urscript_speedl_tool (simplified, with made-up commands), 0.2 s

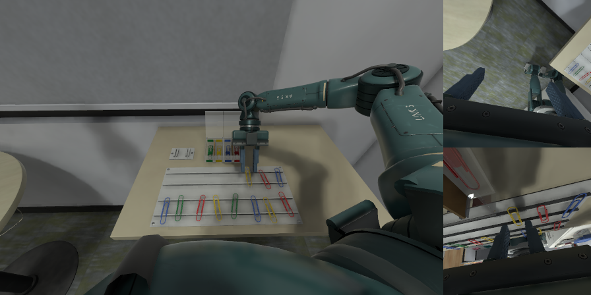R 88 408 326, -1 77 -64, 100 1 0, 28. L -502 71 102, 0 100 0, 93 0 38, 110. Base. Head -22 44. Camera 444, 0 69 72, 100 0 0

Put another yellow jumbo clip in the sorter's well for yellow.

right: speedl(in_tool([0.037, 0.000, 0.050, -0.06, 0.00, -0.01]), a=5)
right: rq_move(188)
left: speedl(in_tool([0.000, 0.000, 0.000, 0.00, 0.00, 0.00]), a=5)
left: rq_move(0)
set_base([0.000, 0.000, 0.00])
set_head([0.00, 0.00])
